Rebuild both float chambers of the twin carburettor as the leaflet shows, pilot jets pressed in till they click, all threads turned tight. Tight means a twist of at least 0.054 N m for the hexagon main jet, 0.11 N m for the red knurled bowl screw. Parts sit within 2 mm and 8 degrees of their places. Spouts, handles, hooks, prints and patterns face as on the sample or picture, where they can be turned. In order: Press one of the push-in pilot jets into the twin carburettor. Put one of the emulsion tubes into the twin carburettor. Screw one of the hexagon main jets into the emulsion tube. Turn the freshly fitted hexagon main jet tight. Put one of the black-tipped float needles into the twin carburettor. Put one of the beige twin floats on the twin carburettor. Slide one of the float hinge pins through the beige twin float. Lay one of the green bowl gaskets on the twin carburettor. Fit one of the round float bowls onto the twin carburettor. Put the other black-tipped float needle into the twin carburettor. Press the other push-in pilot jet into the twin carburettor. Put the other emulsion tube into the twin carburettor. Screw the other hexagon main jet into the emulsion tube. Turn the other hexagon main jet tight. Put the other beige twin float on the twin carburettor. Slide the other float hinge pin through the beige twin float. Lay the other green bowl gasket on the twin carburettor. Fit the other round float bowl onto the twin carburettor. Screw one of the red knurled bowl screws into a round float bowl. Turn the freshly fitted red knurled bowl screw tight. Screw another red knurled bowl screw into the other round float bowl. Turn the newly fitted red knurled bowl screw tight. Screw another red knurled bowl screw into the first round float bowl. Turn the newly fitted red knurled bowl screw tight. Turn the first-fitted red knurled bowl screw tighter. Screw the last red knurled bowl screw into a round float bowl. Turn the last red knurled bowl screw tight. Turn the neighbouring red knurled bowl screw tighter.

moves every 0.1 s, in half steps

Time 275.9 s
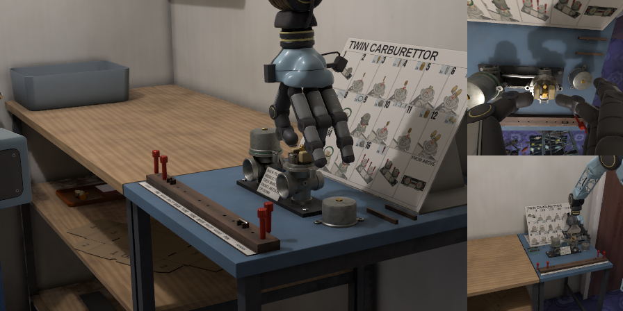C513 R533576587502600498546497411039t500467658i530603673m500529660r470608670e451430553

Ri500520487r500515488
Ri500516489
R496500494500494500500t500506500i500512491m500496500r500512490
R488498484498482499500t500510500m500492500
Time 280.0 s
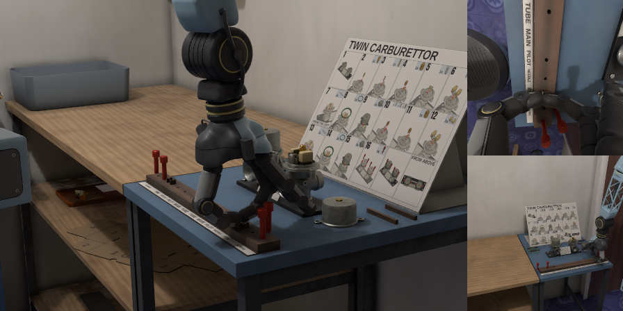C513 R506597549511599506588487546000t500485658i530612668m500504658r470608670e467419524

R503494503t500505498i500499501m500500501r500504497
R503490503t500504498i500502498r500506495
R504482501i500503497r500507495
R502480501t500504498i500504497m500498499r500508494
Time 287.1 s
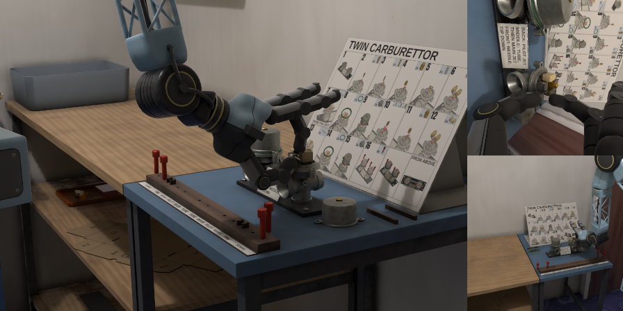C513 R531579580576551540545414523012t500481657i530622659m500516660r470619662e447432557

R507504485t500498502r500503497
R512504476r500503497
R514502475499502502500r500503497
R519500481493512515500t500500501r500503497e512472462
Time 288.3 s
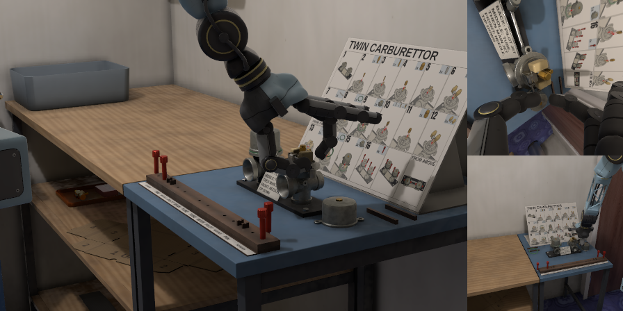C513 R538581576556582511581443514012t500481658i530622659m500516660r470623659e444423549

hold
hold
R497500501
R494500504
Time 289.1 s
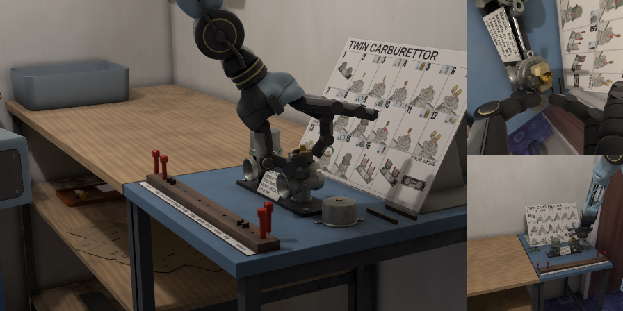C513 R537580577556582510581443515012t500481658i530622659m500516660r470624657e441423550

R495498509
R495500509
hold
R499500502
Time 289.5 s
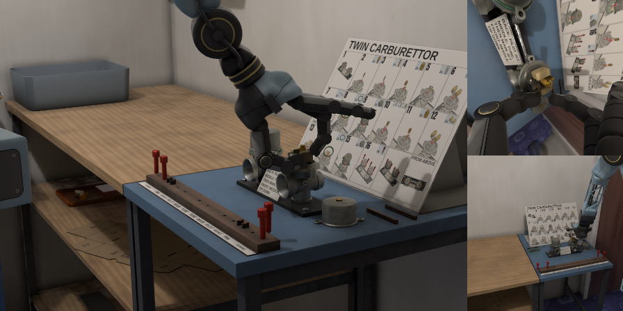C513 R536580579556582510581443515012t500481658i530622659m500516660r470624657e439424552

hold
hold
R504496493504496506500t500497500m500504500
R509490486507494511500t500493500m500507500
R512482483503496518500t500490500m500510500
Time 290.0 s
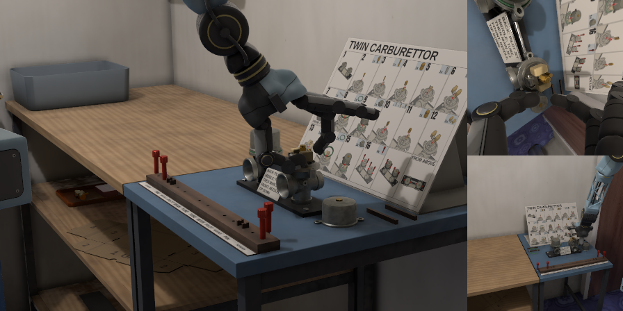C513 R537579577552584514583446515020t500477658i530622659m500521660r470624657e445421546

R504476493495500522500t500488500m500511500e479494506
R498474506488504524500t500488502m500512500e449510540
R501474503482508522500t500488504m500512504e440526561
R504478501479510520500t500491505m500510507e444536564
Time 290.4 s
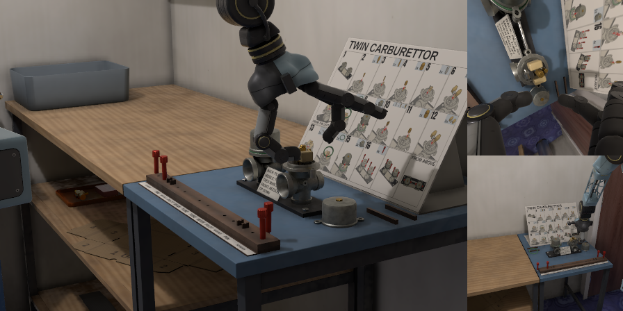C513 R537574577538592505591461516047t500464660i530622659m500535662r470624657e438422551

R502478507475510517500m500506505e458538558
R501478504477510513500e473532544
R503472505487510508500
R497468516496510505500
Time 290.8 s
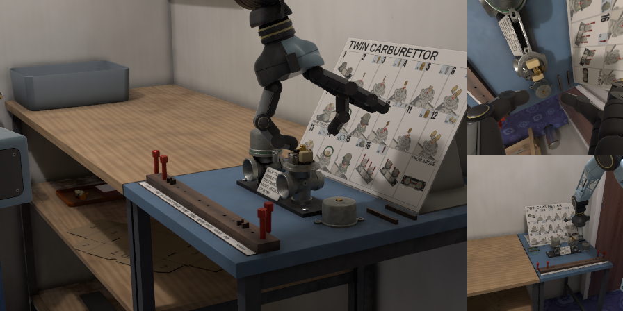C513 R538570578530595492595471514055t500460664i530622659m500539666r470624657e432427559

R488464544504518506500
R479464577508528507500t500499500
R474476601511534510500
R474490607513538511500
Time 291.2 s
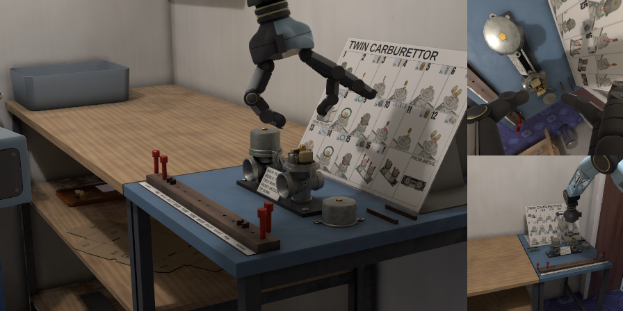C513 R533564594523597492597476493056t500459664i530622659m500539666r470624657e428430562

R476502608516540509500
R473510609517538507500
R471516610517538507500
R472520607517536506500e492548537
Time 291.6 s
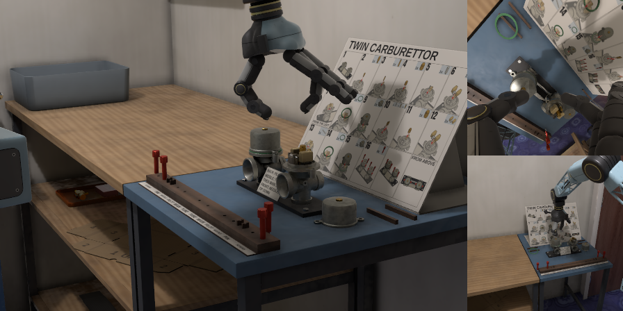C513 R528565613517598496593482468056t500459664i530622659m500539666r470624657e426438570

R473526603517536506500e490548537
R471532602518536504500e490550537
R471538602518536502500e490550537
R472548598519534500500e488554536
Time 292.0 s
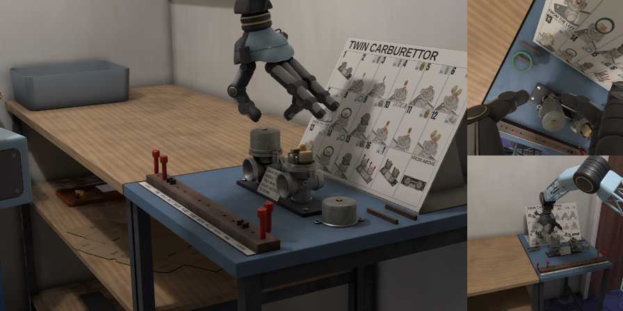C513 R522573636515599504580490441056t500459664i530622659m500539666r470624657e424449578

R474556593519530500500e488558536
R477566583517528499500e491562535
R482572568513522498500
R487572548509516499500
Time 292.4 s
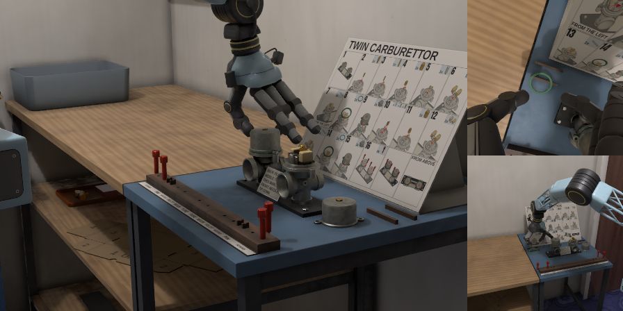C513 R518584651516598509569496428056t500459664i530622659m500539666r470624657e422462585

R494556525
R499536510504504499500
R499516502
hold
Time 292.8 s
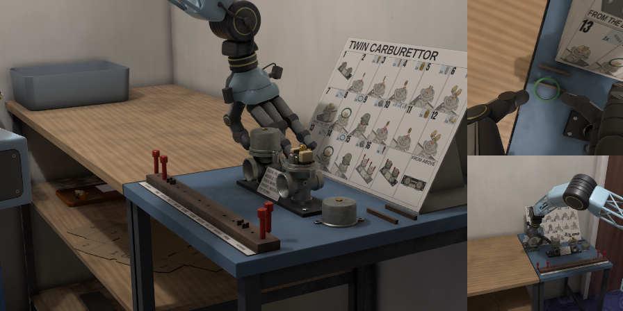C513 R517593654517598511566497425056t500459664i530622659m500539666r470624657e423467588

hold
hold
R506514496
R509530492
R508542494
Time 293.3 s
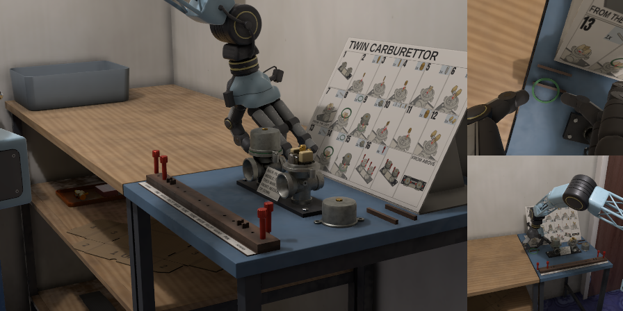C513 R518596653517598511566497425056t500459664i530622659m500539666r470624657e424469588

R503536497
R500526500
R500516500
R498510499m500500501
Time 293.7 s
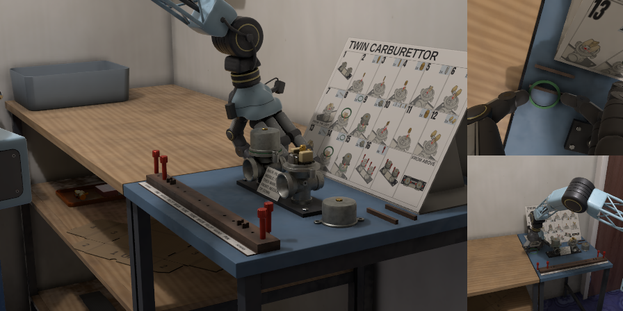C513 R519601653517598511566497425056t500459664i530622659m500538665r470624657e425471589

hold
Rm500500502
Rm500501503
hold
Rt500504495i500502498m500496496
R498512499t500505494m500495495
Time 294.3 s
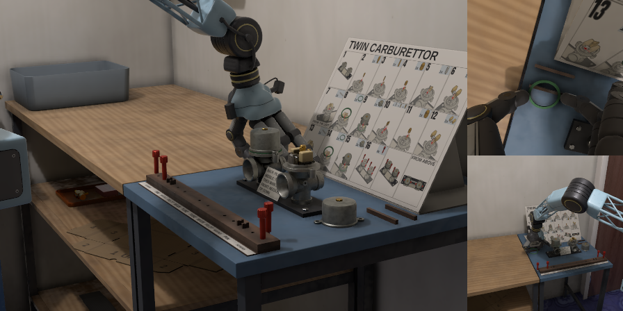C513 R519601653518598511566496425056t500459664i530622659m500538665r470624657e425472589

Rt500505495m500495495
Ri500503497m500500499
Rm500500501
hold
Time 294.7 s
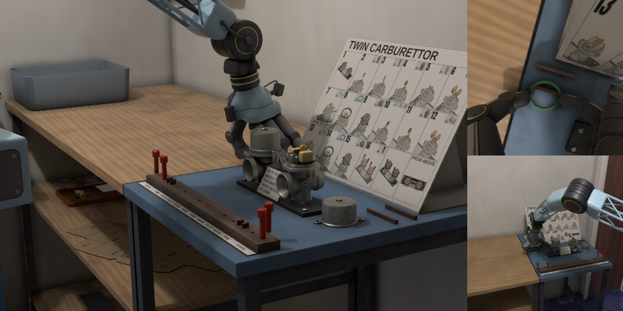C513 R518602653517598511566497425050t500463658i530621660m500536660r470624657e425472589

Rt500504500
R503500499t500501502m500496499
R503498499t500503501i500501499m500493498r500496503
R503494499t500503500i500498501r500493506
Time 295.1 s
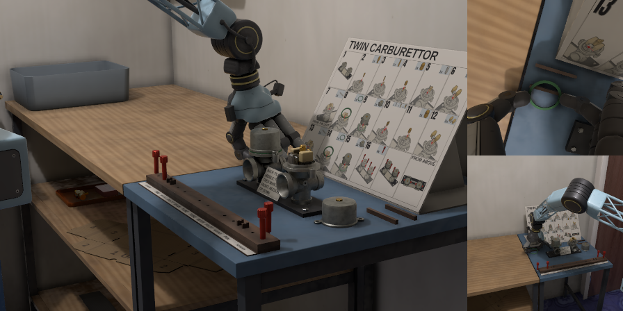C513 R518602653517598511566497425050t500462660i530621661m500536661r470623658e425472589

R501482498i500497502r500492506
R500466500t500504498i500497502m500493497r500492506
R500464500t500505498i500499501m500492497r500492506
R500478500i500499500m500491497r500492505
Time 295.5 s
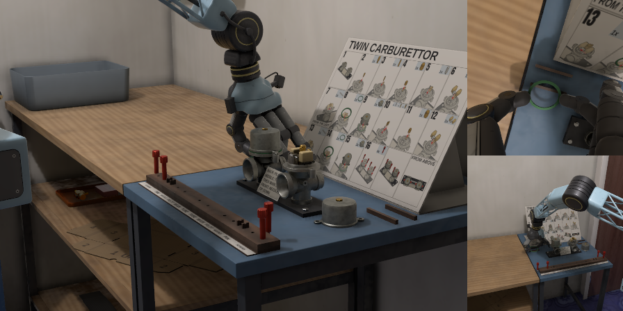C513 R518597653517598511566497425050t500462660i530612668m500535661r470614665e424469588

Rt500506498i500499501r500492505
Ri500497502r500492505
Ri500494504r500492505
R500498500i500497502r500492504
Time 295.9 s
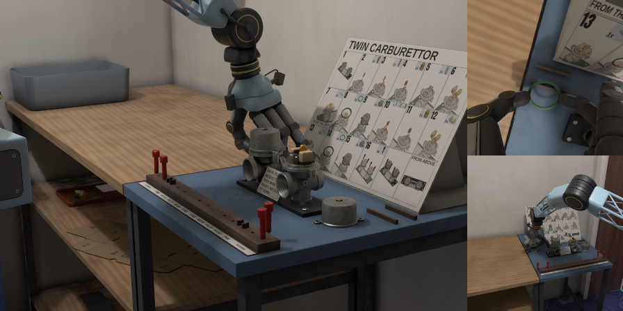C513 R518596653517598511566497425050t500462660i530610669m500535661r470605671e424468588

R501486498r500491504
R501468496e490486497
R505436485
R507414473497500501500
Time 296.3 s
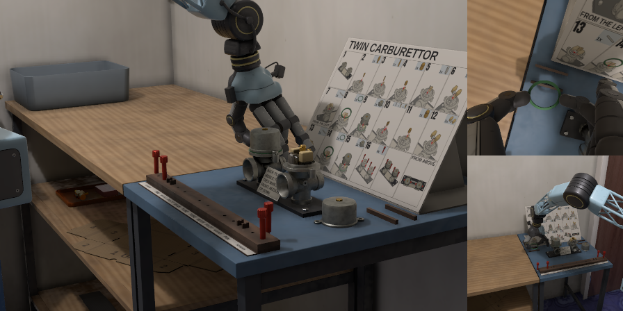C513 R519590652517598511566497425050t500462660i530606672m500535661r470596675e423465587

R512404449496500505500
R516414430496502507500
R523432411497502510500
R524448400495504509500e517442461
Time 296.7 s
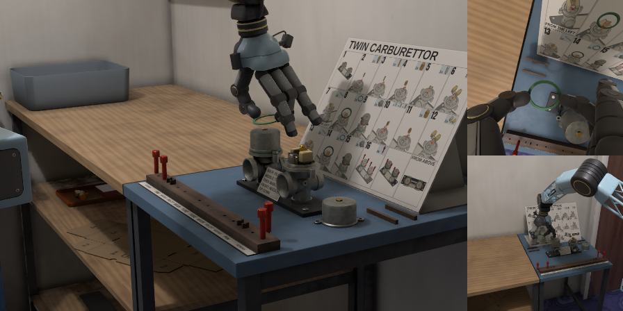C513 R522573640514599510565498424050t500462660i530606672m500535661r470596675e424451579

R527466391495504509500e520452464
R527478391494504511500e525460468
R528490387494502511500e533466469
R531496386494504511500
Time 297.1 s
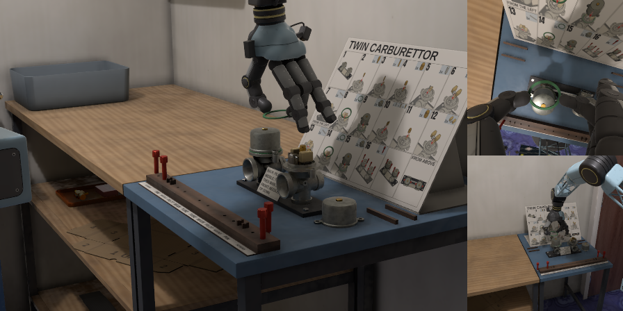C513 R527568618507599507564501423050t500462660i530606672m500535661r470596675e429441572

R526508387494504511500
R527512389494504511500
R524520399495502509500
R522522413495502509500t500504499m500494498r500501500e536500486
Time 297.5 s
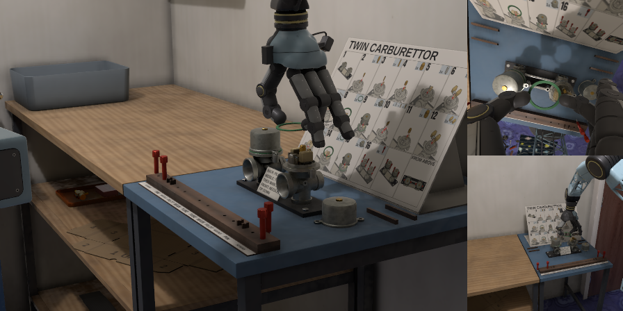C513 R532570596501600504562503421049t500462660i530606672m500535660r470596675e437437566

R514522437i500505496r500506498
R508518463497502503500i500507495r500508496
R503512484i500508495r500508496
hold
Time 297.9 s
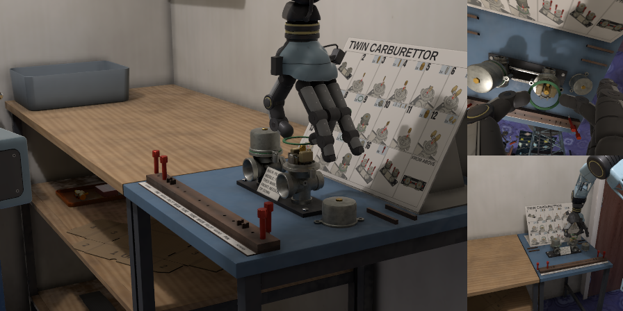C513 R533573587498600502561503421049t500462660i530609670m500535660r470603672e441438565

Ri500506496r500504498
hold
hold
R500508500
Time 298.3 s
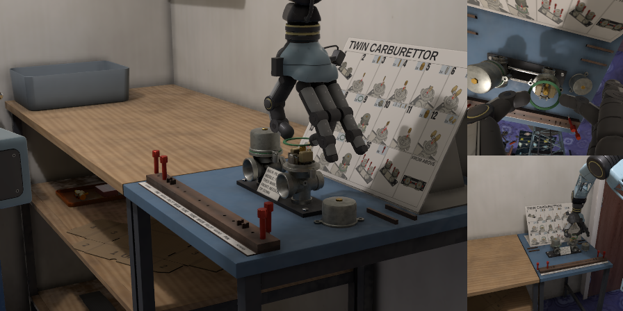C513 R533574587498600502561503421049t500462660i530614666m500535660r470606670e441438565

R503520499
R503532499
R501536498
R498532499501500498500
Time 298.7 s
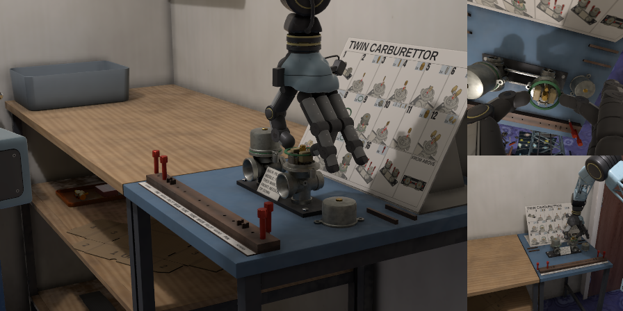C513 R534578587498600502561503421049t500462660i530613667m500535660r470606670e443440566

R500526500
R500518500
R500512500
hold
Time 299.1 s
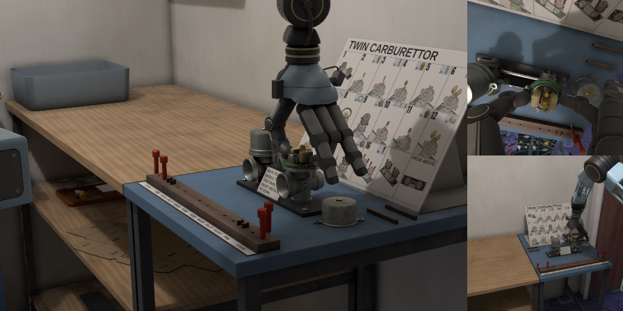C513 R534583587499600502561503421049t500462660i530613667m500535660r470606670e444442567

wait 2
Rt500503499i500503497m500495499r500503498
R500496500t500502501i500505496m500499502r500509494
R500494500t500499503m500503505r500515489
R501492498t500497504i500514488m500504506r500514489
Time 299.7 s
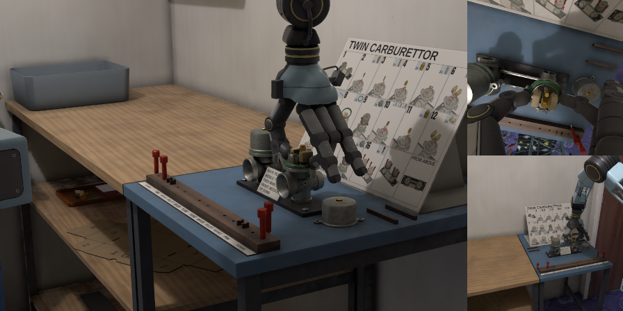C513 R534583587499600502561503421049t500462661i530613667m500535662r470612667e444442567

R501488498i500512490m500504504r500510492
R500486500i500509492m500503503
R500488500
Ri500501499
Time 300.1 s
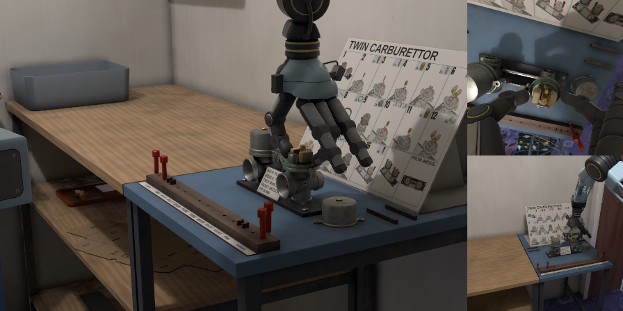C513 R534581587499600502561503421057t500459665i530624657m500539667r470624657e443441566

hold
hold
hold
R501488498t500496505m500503504
R504474495500496500500t500496507m500504507
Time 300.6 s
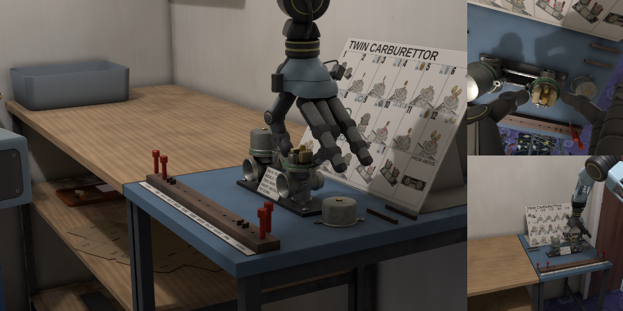C513 R534580586499600502561503421059t500458666i530625657m500541669r470624657e443440566

R514452477500488500500e498476480
R524442457500478500500m500501503
R538452435498468499500
R544476422498460499500
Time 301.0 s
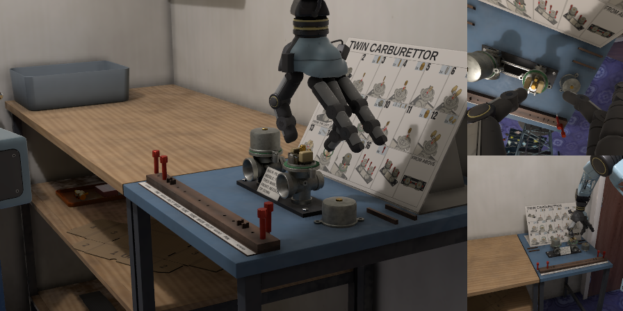C513 R538570579499600502571502430067t500454672i530625657m500544674r470624657e445434560

R546514422496458499500t500500499
R542542429498464499500
R529564448498474499500
R519570468498484499500e542532507
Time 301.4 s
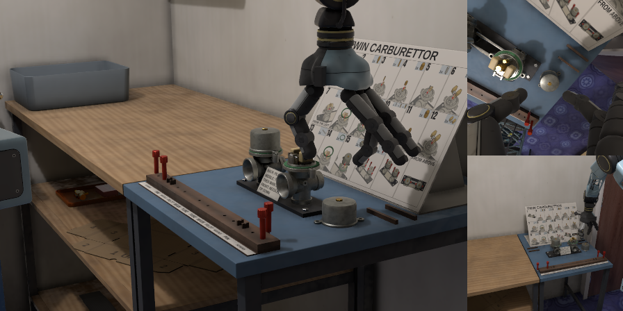C513 R546576565499600501586501450066t500454671i530625657m500544674r470624657e456435555

R506558487t500500501e525530514
R501538496e513520511
R501516498501500498500e505508504
hold
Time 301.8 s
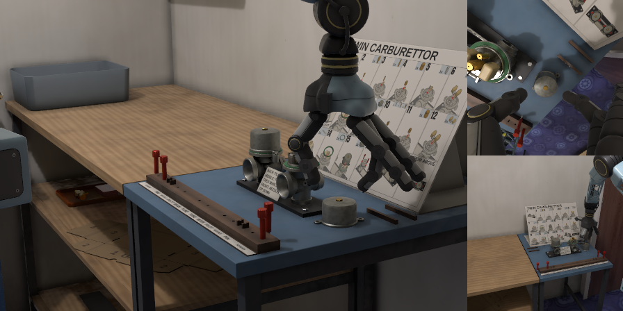C513 R547585563499600500588501453067t500454672i530625657m500544674r470624657e460439557

hold
hold
hold
R501514498500502500500
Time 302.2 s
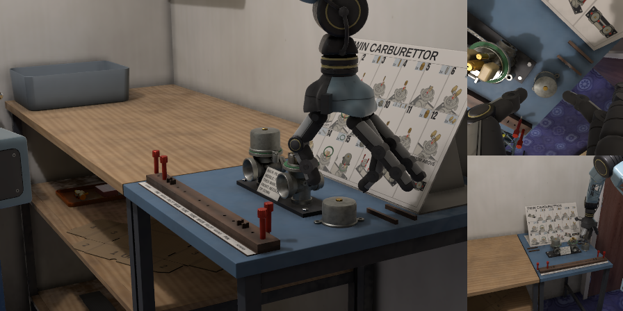C513 R547585563500600500588500453066t500454672i530625657m500544674r470624657e459439557

R501530498500504500500
R501550498
R500556500
R500550500
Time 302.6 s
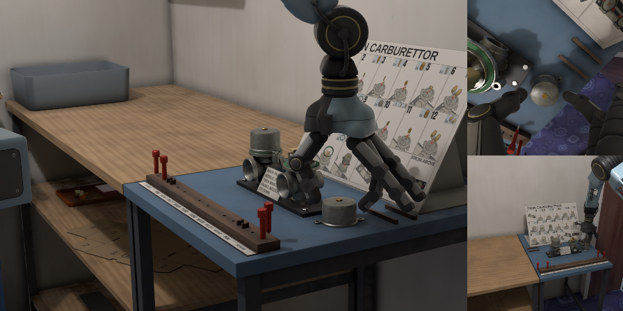C513 R547595563499600500587500451066t500454672i530625657m500544674r470624657e463444558

R500534500
R500516500
hold
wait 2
Rt500503495m500497495
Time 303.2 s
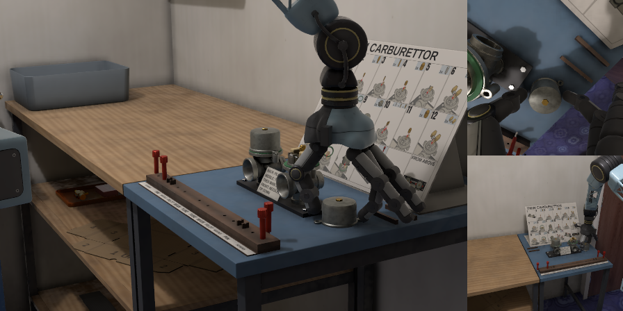C513 R547598563500600500587500451066t500454672i530625657m500544674r470624657e465446559

Rt500505492m500495492
Rm500495492
Rt500503494m500496493
Rt500502496m500495493
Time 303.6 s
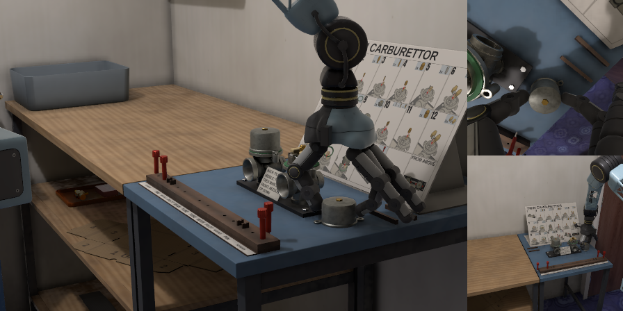C513 R547598563500600500587500451055t500459665i530625657m500538665r470624657e465446559

Rt500501501m500498500
Rt500501505i500497503m500494501r500496503
Rt500505505i500493506m500489500r500493506
Rt500507502i500493506m500487497r500492506
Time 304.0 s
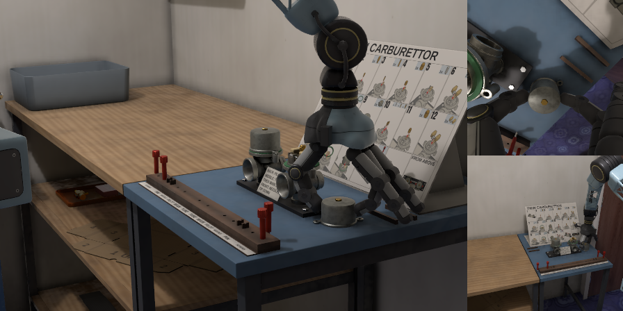C513 R547598563500600500587500451053t500459667i530622659m500536665r470621660e465446559

Rt500509499i500492506m500487494r500492506
Rt500510495i500492506r500492506
R501500498i500492506r500492505
R501498498i500492505m500489495r500492505
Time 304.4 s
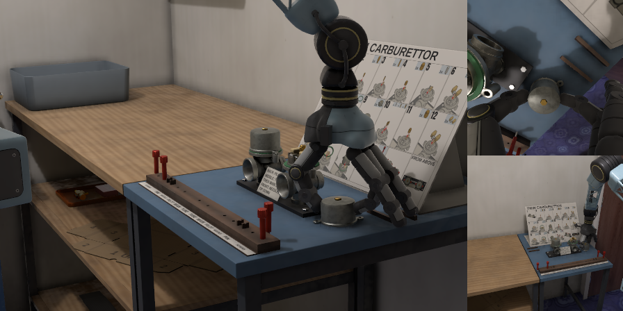C513 R547598563499600500587501451052t500460667i530614666m500535663r470613666e465446559

R500492500i500492505r500492505
R500486500i500492505r500492505
R500478500i500492505m500488496r500492505
R501472498r500491504
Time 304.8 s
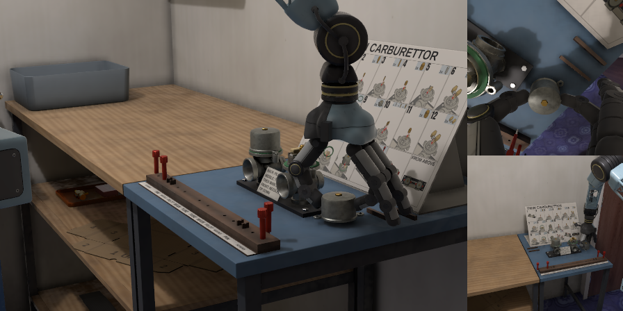C513 R547595563500600500587500451052t500460665i530603673m500536663r470602673e464445558

R500466500
R500472500
hold
hold
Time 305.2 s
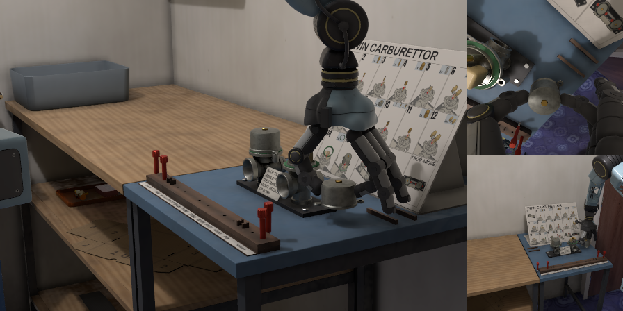C513 R547590563500600500587500451052t500460665i530600675m500536663r470595675e462442557

R500500500
hold
R500496500t500509497m500489497r500499501
R500486500500502500500e492498504
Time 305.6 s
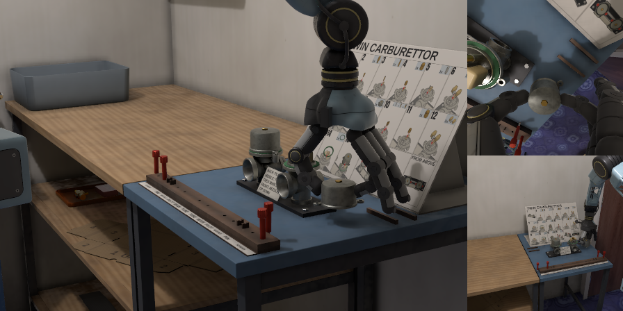C513 R547590563500600500587500451052t500460665i530600675m500536663r470595676e462442557

R497470501500504500500
R493444510500514500500
R488422519500528500500
R478414535500550500500
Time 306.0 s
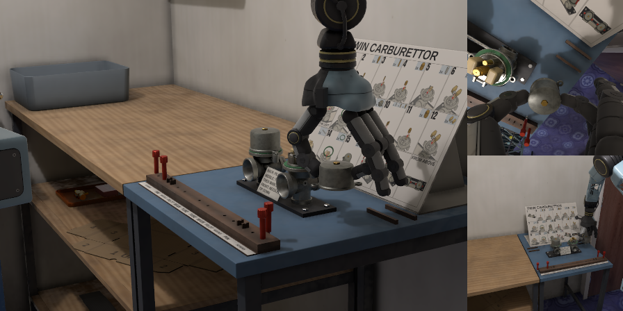C513 R546580565500600500582500443052t500460665i530600675m500536663r470594676e456437557

R469422549499570502500
R464442560499580502500e428506542
R463460562499584502500
R461478561499584502500
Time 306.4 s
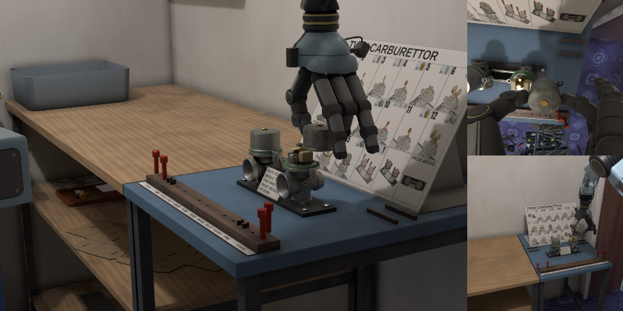C513 R540568576499600500543500410052t500460665i530600675m500536663r470594676e442436564

R464490560499584502500
R468502553497574501500
R478512537498552499500
R488514519500528500500
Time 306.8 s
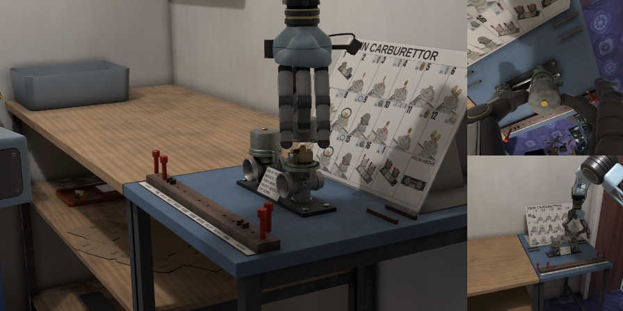C513 R533568586499600499494499400052t500460665i530600675m500536663r470594676e433442571

hold
hold
hold
R502510501e504512506
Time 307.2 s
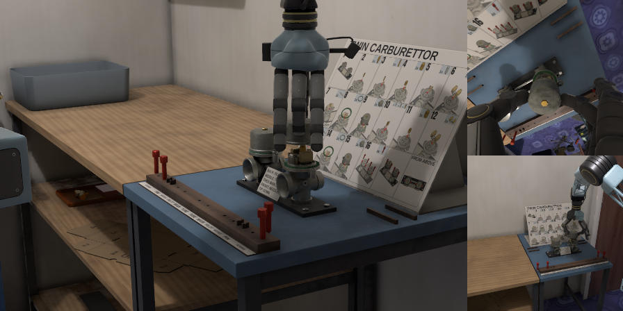C513 R533569587499600500489499401052t500460665i530600675m500536663r470594676e433443572

R506522500499498502500e511520510
R504532499
R503534499
R501532498
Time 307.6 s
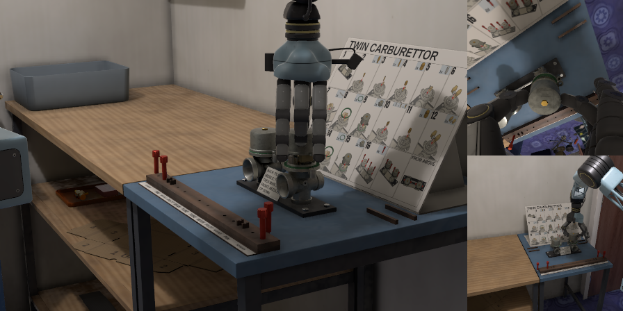C513 R534574587498600499490499400052t500460665i530600675m500536663r470594676e435447574

R500526500
R500518500
R498512499
R500506500
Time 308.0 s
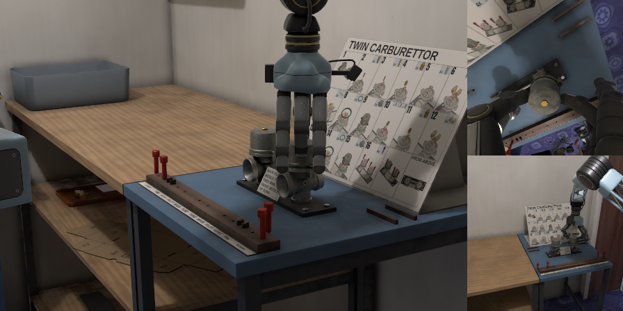C513 R534578587498600499490499400052t500460665i530600675m500536663r470594676e436448575

hold
R500500500
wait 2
Rt500505499m500494499
Rt500500501m500499500
Rt500499501m500500501
Rt500499501m500500502
Rt500499502m500501503
Rt500499502m500501503
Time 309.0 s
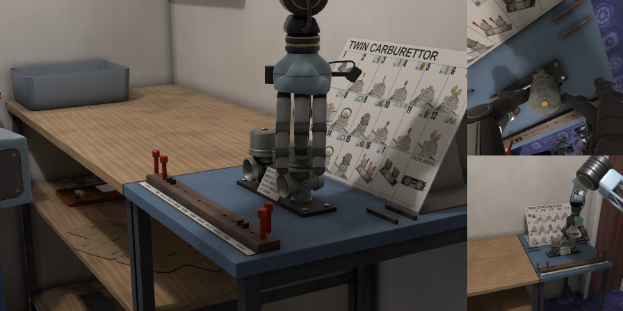C513 R534579587498600499490499400056t500458666i530600675m500538665r470594676e436449575

Rt500496507i500502499m500505509r500502499
Rt500497505i500513492r500515492
Rt500499502i500514491m500503505r500520489
Ri500513491r500520488
